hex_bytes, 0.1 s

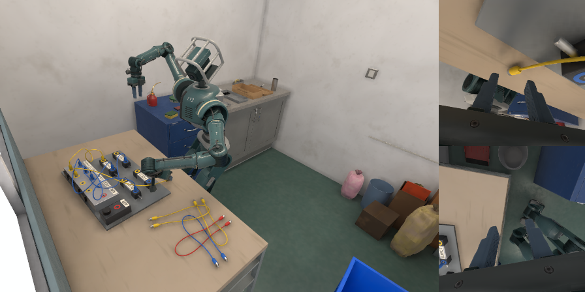R -487 553 1458, -2 100 -2, 42 2 91, 40. L -206 770 918, 21 77 61, -95 1 31, 40. Base. Camera 817, 4 52 85, 100 -8 0

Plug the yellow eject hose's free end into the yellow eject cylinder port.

800800800800800800A317E480E86A836801841B10800800800
